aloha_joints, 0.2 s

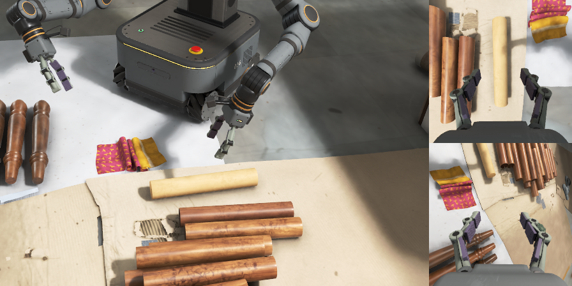R joints 38 -4 67 40 -90 65, 628 -26 306, 15 69 -71, 80 34 50, 82. L joints -5 50 91 68 -68 -48, 469 393 187, 29 -30 -91, -71 -71 1, 82. Torso joints 108. Camera 1545 968 1182, -68 -37 -63, -51 86 6
[-0.090, 0.868, 1.593, 1.190, -1.195, -0.842, 0.77, 0.656, -0.072, 1.164, 0.695, -1.579, 1.133, 0.77, 0.108]

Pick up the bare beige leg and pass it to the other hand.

[-0.090, 0.863, 1.589, 1.185, -1.194, -0.845, 0.77, 0.652, -0.073, 1.163, 0.694, -1.574, 1.129, 0.77, 0.083]
